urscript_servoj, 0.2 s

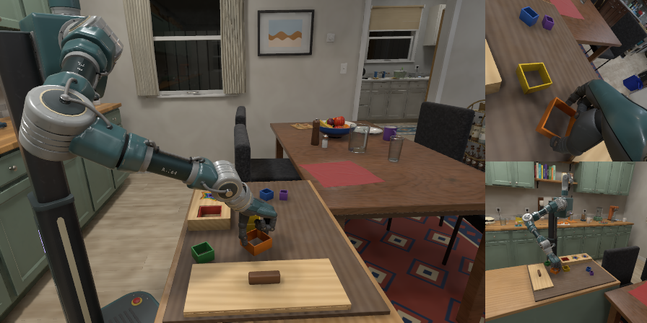R joints -54 48 31 94 77 -27 -24, 256 -536 52, 0 0 -100, 99 -12 0, 38, tips 15 9 124, 15 81 125, 6 44 70, -10 40 62, -21 39 56. Torso joints 845. Base. Camera -205 -971 492, 65 68 -34, 72 -70 -2
servoj([-0.9488, 0.8384, 0.5329, 1.6346, 1.3513, -0.4787, -0.4201])
rq_move(154)
set_thumb([0.015, 0.009, 0.124])
set_index([0.015, 0.081, 0.125])
set_middle([0.006, 0.044, 0.070])
set_ring([-0.010, 0.040, 0.062])
set_little([-0.021, 0.039, 0.056])
set_torso([0.845])
set_base([0.000, 0.000, 0.0000])

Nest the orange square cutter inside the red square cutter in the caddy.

servoj([-0.9534, 0.7853, 0.6284, 1.6999, 1.2985, -0.5785, -0.3946])
rq_move(194)
set_thumb([0.015, 0.023, 0.123])
set_index([0.016, 0.069, 0.124])
set_middle([0.007, 0.044, 0.067])
set_ring([-0.010, 0.040, 0.059])
set_little([-0.020, 0.039, 0.055])
set_base([0.000, 0.000, 0.0002])
